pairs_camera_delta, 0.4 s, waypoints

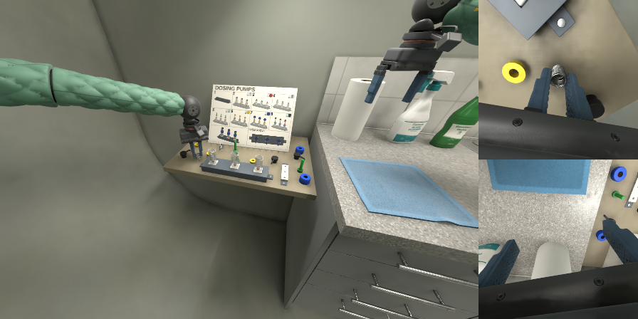R 440 -180 469, 0 81 58, -100 4 -6, 110. L -190 -27 726, 0 82 58, -94 20 -28, 20. Camera 428, 0 -81 -58

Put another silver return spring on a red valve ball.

R: position x=+0 y=+0 z=+1 rotation rx=+0.0 ry=-0.1 rz=+0.0 | L: position x=+1 y=-13 z=-10 grip=-3
